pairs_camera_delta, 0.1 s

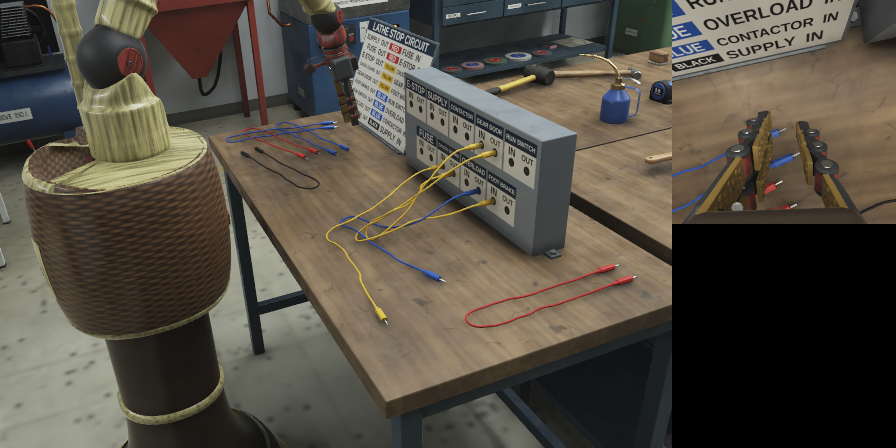R 46 -299 1828, 25 82 52, 22 48 -85, 26. Base. Camera 716, -7 -88 -47

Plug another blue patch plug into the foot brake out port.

position x=-24 y=-23 z=+53 rotation rx=+1.0 ry=+1.1 rz=+1.0 | base forward=+0 left=+0 turn_left=+0.0
